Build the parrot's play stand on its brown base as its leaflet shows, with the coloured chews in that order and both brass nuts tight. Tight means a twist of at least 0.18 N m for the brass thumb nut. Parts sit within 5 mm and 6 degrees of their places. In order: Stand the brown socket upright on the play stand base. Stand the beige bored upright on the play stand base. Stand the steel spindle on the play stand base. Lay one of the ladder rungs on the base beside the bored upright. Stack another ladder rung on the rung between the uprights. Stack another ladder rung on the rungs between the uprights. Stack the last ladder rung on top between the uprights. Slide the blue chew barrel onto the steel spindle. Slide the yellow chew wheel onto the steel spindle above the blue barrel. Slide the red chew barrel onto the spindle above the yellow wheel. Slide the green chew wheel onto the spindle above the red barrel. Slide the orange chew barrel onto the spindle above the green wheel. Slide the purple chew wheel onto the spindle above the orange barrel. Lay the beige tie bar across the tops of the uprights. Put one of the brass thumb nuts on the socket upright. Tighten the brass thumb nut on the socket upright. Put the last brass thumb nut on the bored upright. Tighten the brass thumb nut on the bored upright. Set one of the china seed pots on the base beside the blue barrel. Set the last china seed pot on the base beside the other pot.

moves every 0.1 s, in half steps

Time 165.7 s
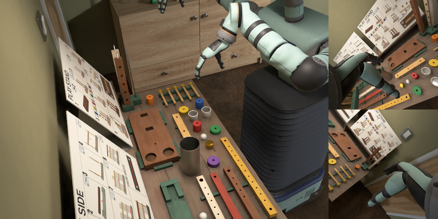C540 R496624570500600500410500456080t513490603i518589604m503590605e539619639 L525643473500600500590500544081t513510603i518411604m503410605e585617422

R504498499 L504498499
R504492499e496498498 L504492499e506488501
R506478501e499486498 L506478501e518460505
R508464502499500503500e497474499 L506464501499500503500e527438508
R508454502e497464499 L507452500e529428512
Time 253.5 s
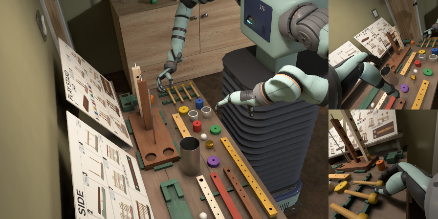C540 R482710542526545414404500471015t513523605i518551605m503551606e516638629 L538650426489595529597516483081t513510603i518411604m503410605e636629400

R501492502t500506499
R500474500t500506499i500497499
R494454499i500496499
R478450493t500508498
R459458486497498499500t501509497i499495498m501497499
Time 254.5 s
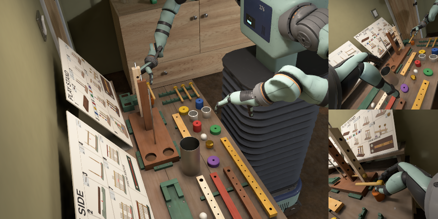C540 R458693534527540413404500470013t513525604i518551605m504551605e503628619 L538650426489595529597516483081t513510603i518411604m503410605e636629400

R431470476497500499500t500510497m500496498
R457480476t501510497
R479488476
R493494486t501508498i499495498
R499496496t500506498i499496498m500497499
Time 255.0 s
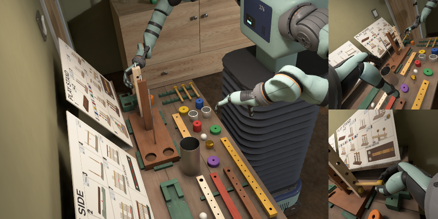C540 R447689527527539412405500470013t513525604i518551605m504551605e497626610 L538650426489595529597516483081t513510603i518411604m503410605e636629400

R503496501498502501500
Ri500496499
R501498502500500500500
hold
hold
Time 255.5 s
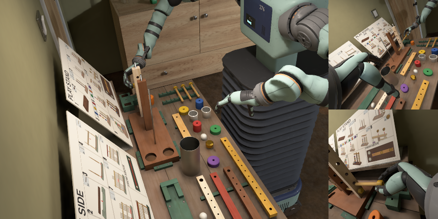C540 R447689527527539412404500471014t513525604i518551605m503551605e497626610 L538650426489595529597516483081t513510603i518411604m503410605e636629400

hold
R505496497497500499500
R507496493494500499500
R504498492
R503498493
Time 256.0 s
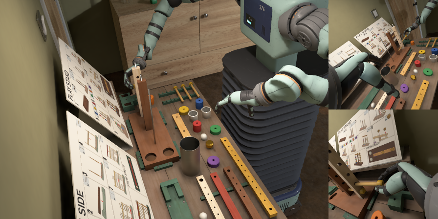C540 R448689526527537411404500471014t513525604i518551605m503551605e498627610 L538650426489595529597516483081t513510603i518411604m503410605e636629400

R506496491
R507496488
hold
Rt501507499
R502498499
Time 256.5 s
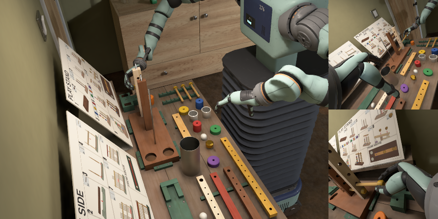C540 R449689524527537411404500471014t513525604i518551605m503551605e498628610 L538650426489595529597516483081t513510603i518411604m503410605e636629400

hold
hold
Rt502509498i500495499
Rt502510497i500494498m500496498
R502496503
R498496508m500496499
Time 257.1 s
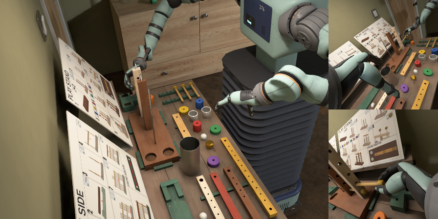C540 R449689524527537411404500471013t513525604i518551605m503551605e498628610 L538650426489595529597516483081t513510603i518411604m503410605e636629400

R498496511
R499496513
R499498510
hold
hold
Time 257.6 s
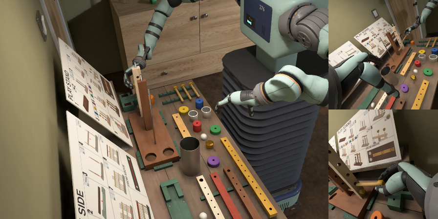C540 R448688526527537411404500471013t514525604i518551605m503551605e498627610 L538650426489595529597517483081t513510603i518411604m503410605e636629400

hold
hold
R504498499494500499500
R506498498491502497500
R505498497493502497500
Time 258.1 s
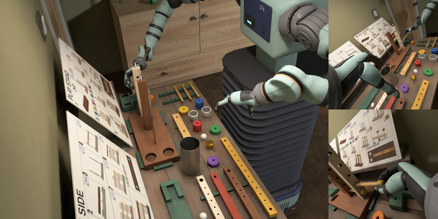C540 R448689526527533409404500471013t514525604i518551605m503551605e498628610 L538650426489595529597516483081t513510603i518411604m503410605e636629400

R506498494
R505496489
R505496487
hold
hold
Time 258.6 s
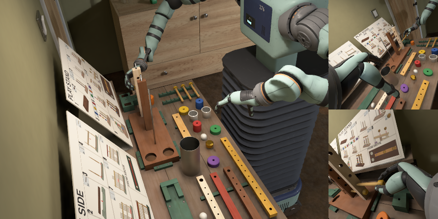C540 R449689523527532409404500472013t514525604i518551605m503551606e498629609 L538650426489595529597516483081t513510603i518411604m503410605e636629400

Rt500509497
hold
hold
R500498507
R498498511
R499496513
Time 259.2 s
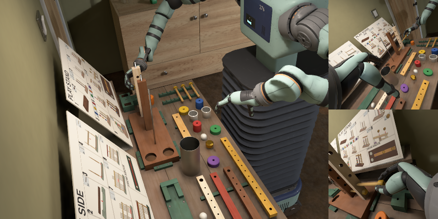C540 R449689524527532409404500472013t514525604i518551605m503551606e498629610 L538650426489595529597516483081t513510603i518411604m503410605e636629400

R499496513
hold
hold
hold
hold
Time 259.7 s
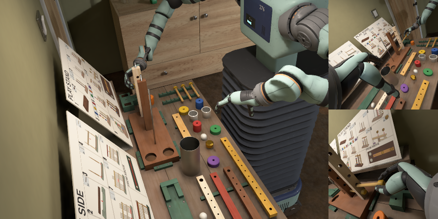C540 R448689526527532409404500472013t513525604i518551605m503551606e498629610 L538650426489595529597516483081t513510603i518411604m503410605e636629400

hold
R503498501494502499500
R502498499491502497500t499509498m501495498
R501496497492502498500
R502496496
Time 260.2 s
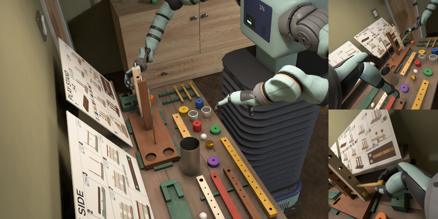C540 R448688525526528408404500473013t513525604i518550605m504551605e499631610 L538650426489595529597516483081t513510603i518411604m503410605e636629400

R506498491500500500500t500506498i499497499m500497498
R505498487
R504496492
R503496498
hold
R501498502
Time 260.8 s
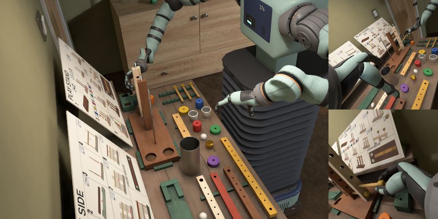C540 R449688523526528408404500473013t512524604i518550605m503551605e499631609 L538650426489595529597516483081t513510603i518411604m503410605e636629400

hold
hold
R509496477
R516496453
R520498441e495518475
R521496438498500501500e497520471
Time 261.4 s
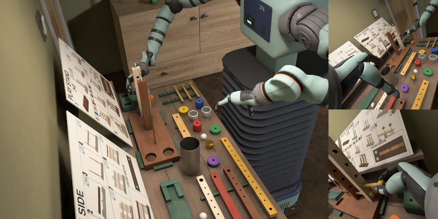C540 R452689514526528408404500473013t512524604i518550605m503551605e498634606 L538650426489595529597516483081t513510603i518411604m503410605e636629400

R519496442
R515496451
R511498473499500498500
hold
hold
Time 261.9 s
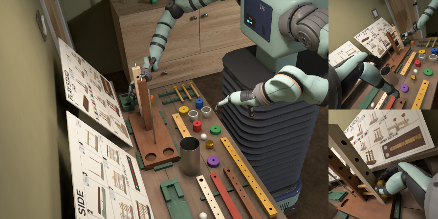C540 R455689504527527407404500472013t512524604i518550605m503551605e498638601 L538650426489595529597517483081t513510603i518411604m503410605e636629400

R501496502
Rt501507499
hold
hold
R503498501498502501500
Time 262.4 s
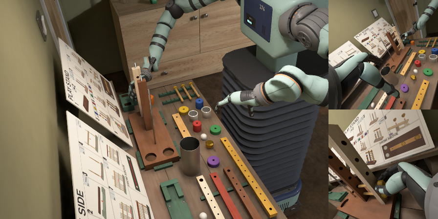C540 R455688504527527407404500472013t513525604i518551605m503551605e498638601 L538650426489595529597517483081t513510603i518411604m503410605e636629400

R504498499498504501500
R505496497500504500500
R504496495
R503496493
R503498493
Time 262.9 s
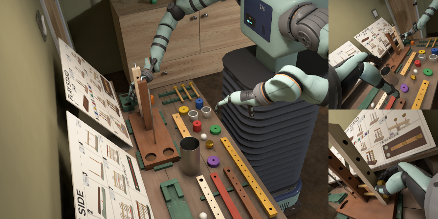C540 R455688502524526407403500475013t513525604i518551605m503551605e500640602 L538650426489595529597517483081t513510603i518411604m503410605e636629400

hold
hold
hold
hold
hold
R502496506
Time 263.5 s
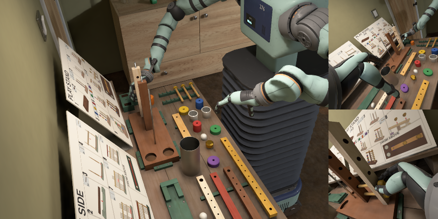C540 R455689502524526407403500475013t513525604i518550605m503550605e500641601 L538650426489595529597516483081t513510603i518411604m503410605e636629400

R499496513
hold
hold
hold
hold
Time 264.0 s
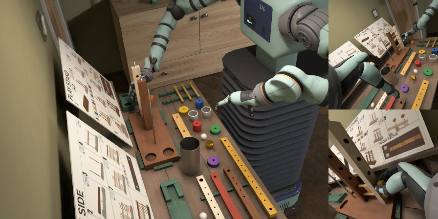C540 R455688503524526407403500475013t513525604i518551605m503551605e500640602 L538650426489595529597517483081t513510603i518411604m503410605e636629400

hold
R499498503497496499500
R498498504497494499500
hold
R501498502500498500500
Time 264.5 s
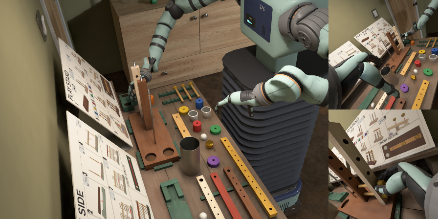C540 R455689503527525407404500472013t513525604i518551605m503551605e498638601 L538650426489595529597516483081t513510603i518411604m503410605e636629400

hold
hold
hold
R503496501
R504496499501500502500
R505496497
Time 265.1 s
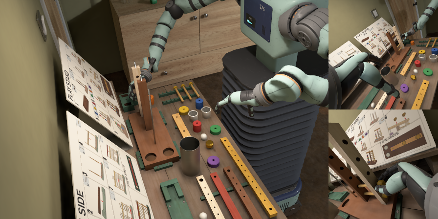C540 R455689503527526407404500471013t513525604i518551605m503551605e498638600 L538650426489595529597516483081t513510603i518411604m503410605e636629400

R504496495
R504496495
R504498495
R502498496
Rt500508498m500497500
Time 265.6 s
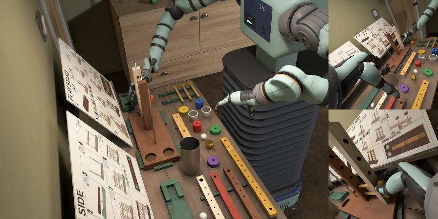C540 R456689502527526407404500471013t513525604i518551605m503551605e498639600 L538650426489595529597516483081t513510603i518411604m503410605e636629400

Rt500507498m500498500
Ri500497499
Rm500497499
hold
hold
R500496507
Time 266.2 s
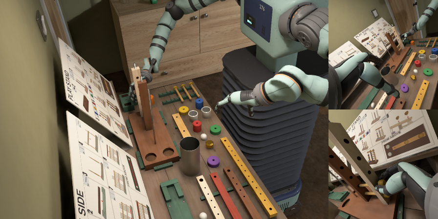C540 R456689501527526407404500471013t513525604i518551605m503551605e498639600 L538650426489595529597516483081t513510603i518411604m503410605e636629400

R499496513
R499496513
hold
hold
hold
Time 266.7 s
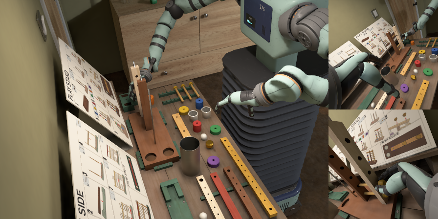C540 R455688503527526407404500471013t513525604i518551605m503551606e498638601 L538650426489595529597517483081t513510603i518411604m503410605e636629400

hold
R501498502t500503499i500499500m500498499
Rt501500500i500499500m500499500
Rt500499500i500501500m500501500
Rt500499500i500502500m500502500
